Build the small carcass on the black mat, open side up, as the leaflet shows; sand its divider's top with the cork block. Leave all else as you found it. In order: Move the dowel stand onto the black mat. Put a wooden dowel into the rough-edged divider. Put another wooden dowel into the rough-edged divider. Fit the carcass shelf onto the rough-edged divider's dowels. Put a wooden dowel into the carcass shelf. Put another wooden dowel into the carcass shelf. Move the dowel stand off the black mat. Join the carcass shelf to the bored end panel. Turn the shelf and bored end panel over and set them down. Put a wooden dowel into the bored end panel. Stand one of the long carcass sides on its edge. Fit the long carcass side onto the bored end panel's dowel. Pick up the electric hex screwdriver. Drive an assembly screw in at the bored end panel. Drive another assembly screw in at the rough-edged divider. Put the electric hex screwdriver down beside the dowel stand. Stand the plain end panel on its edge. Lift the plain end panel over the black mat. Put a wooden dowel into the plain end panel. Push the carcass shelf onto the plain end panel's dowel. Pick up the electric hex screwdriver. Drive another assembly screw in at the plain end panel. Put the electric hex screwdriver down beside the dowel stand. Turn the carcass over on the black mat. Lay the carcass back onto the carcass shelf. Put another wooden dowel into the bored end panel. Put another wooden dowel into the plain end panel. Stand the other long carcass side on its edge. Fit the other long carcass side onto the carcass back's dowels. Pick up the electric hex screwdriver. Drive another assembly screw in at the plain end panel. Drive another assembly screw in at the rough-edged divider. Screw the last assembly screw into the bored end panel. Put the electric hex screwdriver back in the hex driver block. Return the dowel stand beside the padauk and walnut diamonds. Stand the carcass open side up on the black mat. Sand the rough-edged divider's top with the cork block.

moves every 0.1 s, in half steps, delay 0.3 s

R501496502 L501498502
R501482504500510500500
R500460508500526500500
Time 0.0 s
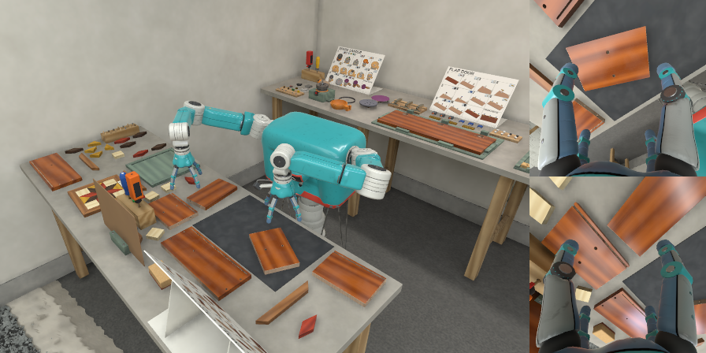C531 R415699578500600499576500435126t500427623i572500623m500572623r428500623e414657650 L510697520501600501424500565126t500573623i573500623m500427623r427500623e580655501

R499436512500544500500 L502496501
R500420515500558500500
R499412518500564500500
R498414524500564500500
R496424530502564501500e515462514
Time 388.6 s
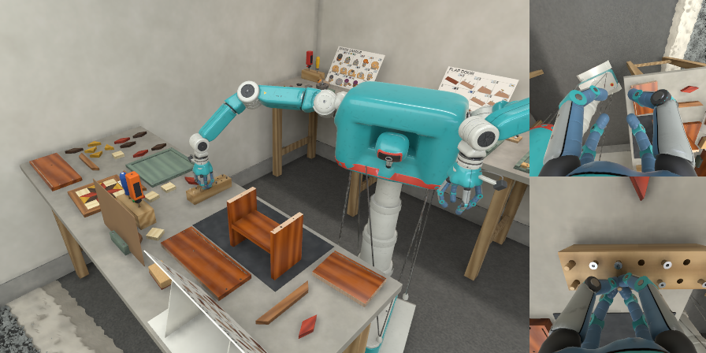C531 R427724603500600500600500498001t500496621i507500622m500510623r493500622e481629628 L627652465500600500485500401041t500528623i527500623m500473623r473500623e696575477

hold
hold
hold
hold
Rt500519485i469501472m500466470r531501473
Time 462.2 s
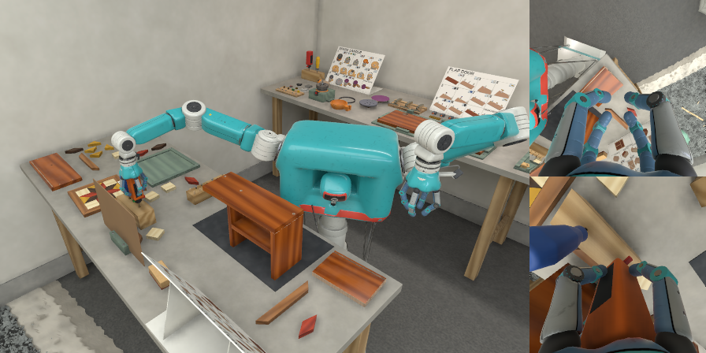C531 R367701560500600500570500428041t500472623i529500623m500526623r476500623e426640603 L599652461500600500575500434029t500521623i522500623m500479623r478500623e664606493

Rr543500461
Rr543500462
Ri455500464m500456461
hold
hold
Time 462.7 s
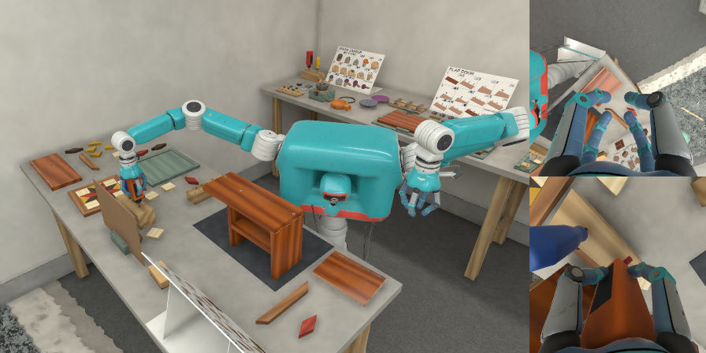C531 R367701561500600500570500428035t500474622i526500622m500523622r478500622e425640603 L599652461500600500575500434029t500521623i522500623m500479623r478500623e664606493

hold
hold
hold
hold
hold
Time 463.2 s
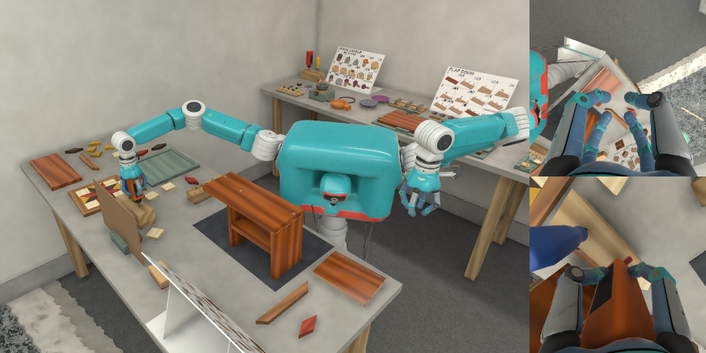C531 R367701561500600500570500428035t500474622i526500622m500523622r478500622e426640603 L599652461500600500575500434029t500521623i522500623m500479623r478500623e664606493

hold
hold
hold
hold
hold
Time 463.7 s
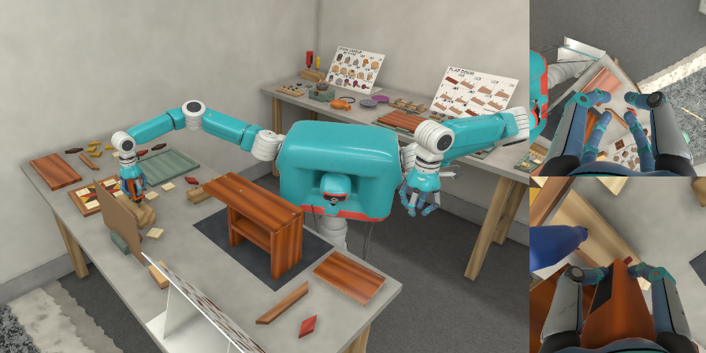C531 R367701561500600500570500428035t500474622i526500622m500523622r478500622e426640603 L599652461500600500575500434029t500521623i522500623m500479623r478500623e664606493

hold
hold
hold
hold
hold
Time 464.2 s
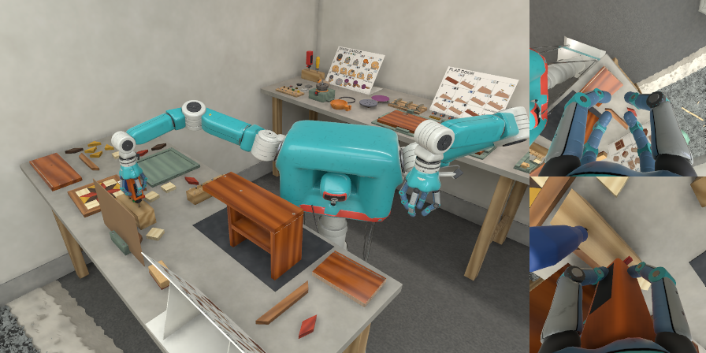C531 R367701561500600500570500428035t500475622i526500622m500523622r478500622e426640603 L599652461500600500575500434029t500521623i522500623m500479623r478500623e664606493

hold
hold
hold
hold
hold
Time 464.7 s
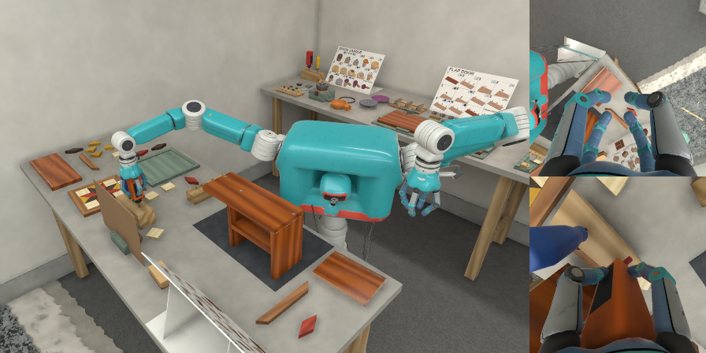C531 R367701561500600500570500428035t500475622i526500622m500523622r478500622e426640603 L599652461500600500575500434029t500521623i522500623m500479623r478500623e664606493

R501492502
R501482504
R501468504
R501456504
R501442502
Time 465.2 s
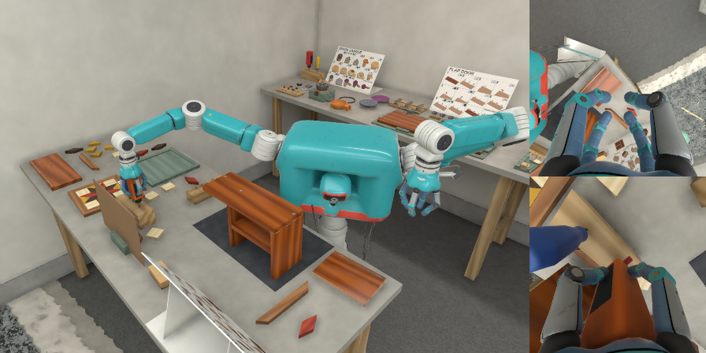C531 R367701561500600500570500428035t500475622i526500622m500523622r478500622e426640603 L599652461500600500575500434029t500521623i522500623m500479623r478500623e664606493

R499432502
R499438502
R502452501r543500464
R502472501
hold
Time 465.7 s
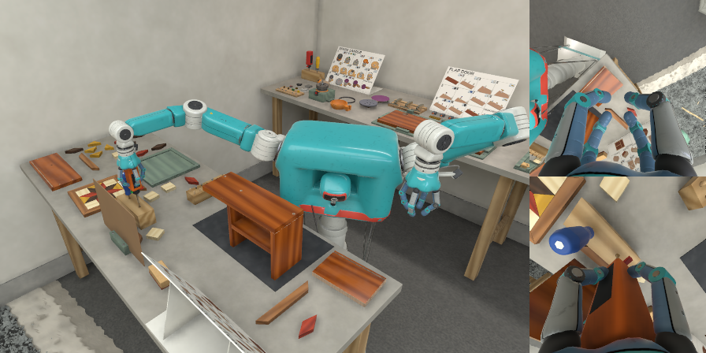C531 R367687561500600500569500428035t500475622i526500622m500523622r478500622e426639603 L599652461500600500575500434029t500521623i522500623m500479623r478500623e664606493

hold
hold
R513474481
R528450458
R539430438
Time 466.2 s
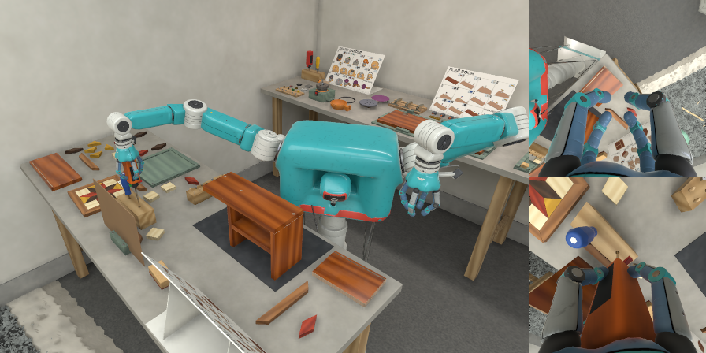C531 R367683561500600500570500428035t500474622i526500622m500523622r478500622e426639603 L599652461500600500575500434029t500521623i522500623m500479623r478500623e664606493

R547420430
R551414424
R547418430
R538440448
R528466472
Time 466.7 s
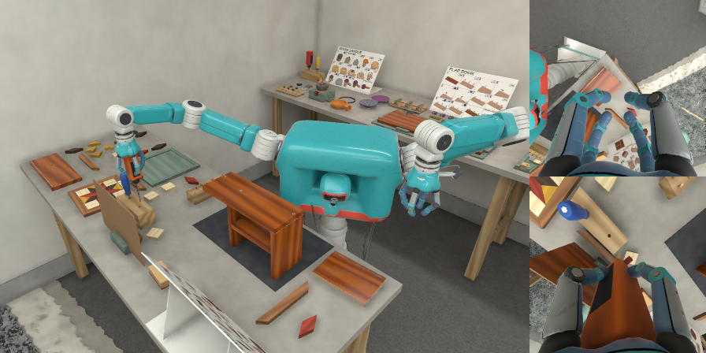C531 R376668547500600500570500428035t500474622i526500622m500523622r478500622e424636595 L599652461500600500575500434029t500521623i522500623m500479623r478500623e664606493

R521478485
R521478485
R522476481e505484489
R522476481e506478491
R524470479e509474490
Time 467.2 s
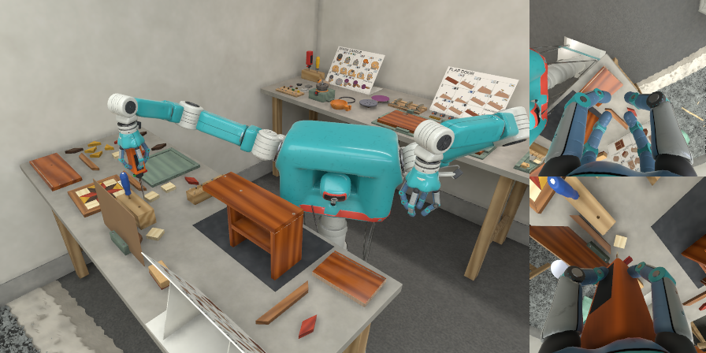C531 R385656536500600500569500428035t500474622i526500622m500523622r478500622e423634588 L599652461500600500575500434029t500521623i522500623m500479623r478500623e664606493

R544464474e510472492
R564460469e512470495
R577460464e512470493
R593458462e513468491
R605458461e514468487
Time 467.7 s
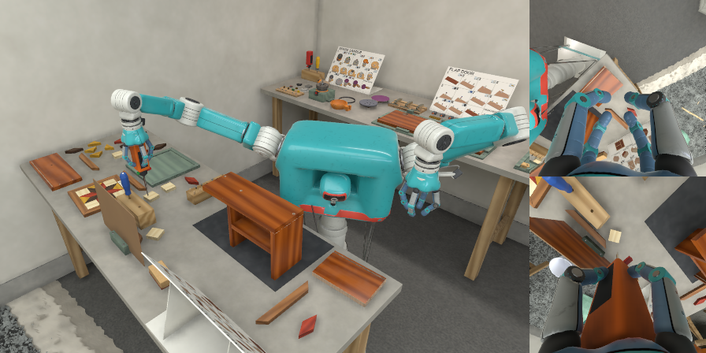C531 R394650530500600500570500428035t500474622i526500622m500523622r478500622e425627586 L599652461500600500575500434029t500521623i522500623m500479623r478500623e664606493

R610458460
R610458458
R610458458
R611458461
R611458461
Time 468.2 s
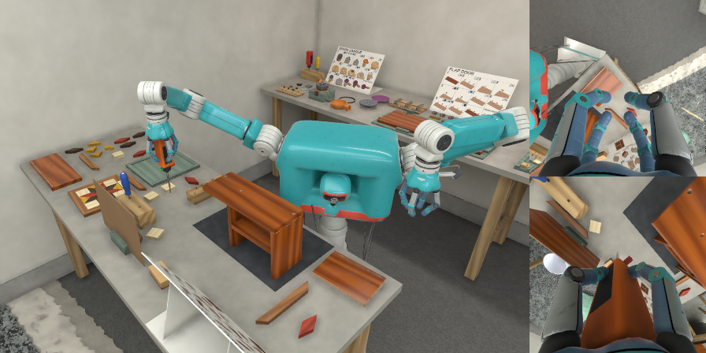C531 R421639519500600500570500428035t500475622i526500622m500523622r478500622e430618581 L599652461500600500575500434029t500521623i522500623m500479623r478500623e664606493

R612458459
R610458458m499456460
R610458458
R610458458e559450449
R607460462e562454452
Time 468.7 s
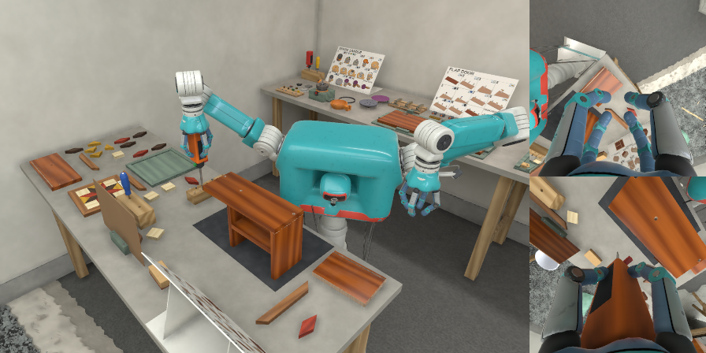C531 R451629507500600500570501428035t500475622i526500622m500523622r478500622e439605570 L599652461500600500575500434029t500521623i522500623m500479623r478500623e664606493

R591464468e556464459
R566474476
R534484488
hold
hold
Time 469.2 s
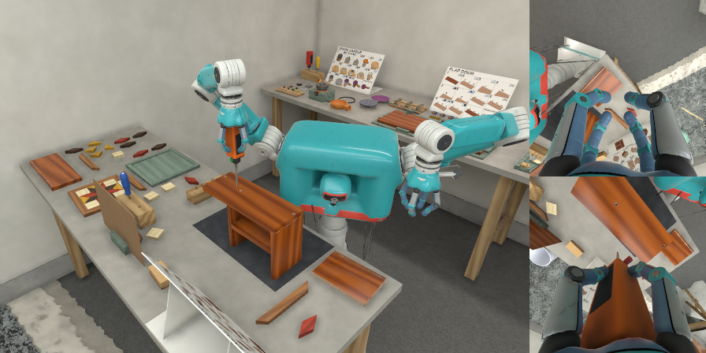C531 R479620497500600500570500428035t500475622i526500622m500523622r478500622e454594558 L599652460500600500575500434029t500521623i522500623m500479623r478500623e664606493

hold
hold
hold
Rm499456460
R501494504499500502500m499456460
